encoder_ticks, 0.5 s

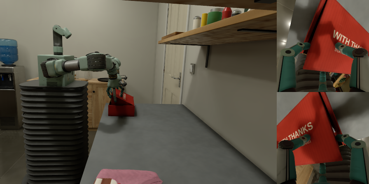R joints 102 37 -101 121 -112 81 32, 441 -89 127, 12 23 -97, -86 -46 -22, 75, tips 0 -47 147, 40 23 146, -37 20 147. L joints 99 39 -97 119 -112 85 21, 450 105 127, 10 -23 -97, 83 -53 21, 74, tips 0 46 146, 40 -23 146, -37 -22 147. Torso joints 306. Base. Camera 470 -1425 443, 10 98 -20, 99 -9 4
3214,2468,900,3426,774,2965,2414,75,0,-47,147,40,23,146,-37,20,147,3177,2496,947,3397,773,3016,2289,74,0,46,146,40,-23,146,-37,-22,147,306,0,0,2048

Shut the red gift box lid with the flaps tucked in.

3203,2472,885,3477,686,2951,2483,60,0,-44,147,37,22,146,-33,18,146,3162,2510,937,3457,690,2990,2356,59,0,44,147,35,-22,146,-29,-18,146,306,0,0,2048
